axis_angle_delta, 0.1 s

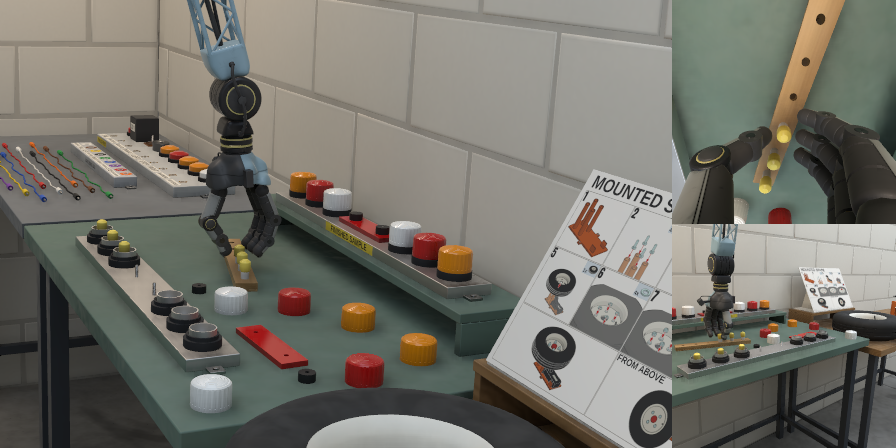R 711 121 906, 5 -2 -100, 97 -25 6, 31, tips 0 -28 176, 30 26 178, 0 26 178, -30 26 178. Camera -478 -1518 1448, 64 73 -24, 76 -65 5

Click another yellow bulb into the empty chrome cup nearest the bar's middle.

position: 0.0 0.0 -0.2; rotation: 0.30 -0.93 -0.23 0.1; gripper: 3.2; thumb: 0.0 0.0 0.0; index: 0.0 0.0 0.0; middle: 0.0 0.0 0.0; ring: 0.0 0.0 0.0
